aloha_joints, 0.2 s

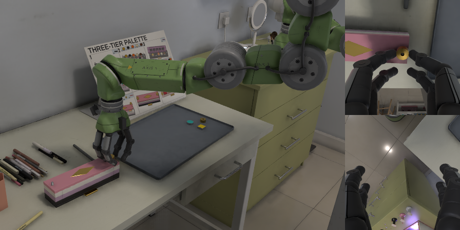R joints 10 -38 95 50 128 138 64, 436 -259 203, 0 0 -100, 60 80 0, 126, tips 18 -74 147, 18 74 147, -18 74 147, -18 -74 147. L joints 36 -5 72 17 32 -106 97, 433 464 71, -7 -1 -100, 16 -99 0, 20, tips 19 18 147, 18 -18 147, -18 -16 147, -18 17 146. Torso joints 753. Base. Camera -418 964 695, 69 -57 -44, -61 -79 6
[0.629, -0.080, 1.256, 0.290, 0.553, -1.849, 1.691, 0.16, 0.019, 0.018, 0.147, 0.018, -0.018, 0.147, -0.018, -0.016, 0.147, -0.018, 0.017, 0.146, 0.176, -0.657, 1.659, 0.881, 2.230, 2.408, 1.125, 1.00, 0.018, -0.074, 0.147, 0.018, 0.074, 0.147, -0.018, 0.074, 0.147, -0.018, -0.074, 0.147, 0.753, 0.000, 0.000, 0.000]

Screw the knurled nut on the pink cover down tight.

[0.629, -0.077, 1.245, 0.303, 0.549, -1.853, 1.597, 0.02, 0.019, 0.008, 0.143, 0.018, -0.001, 0.140, -0.018, -0.002, 0.141, -0.018, 0.003, 0.141, 0.176, -0.657, 1.659, 0.881, 2.230, 2.408, 1.125, 1.00, 0.018, -0.074, 0.147, 0.018, 0.074, 0.147, -0.018, 0.074, 0.147, -0.018, -0.074, 0.147, 0.753, 0.000, 0.000, 0.000]
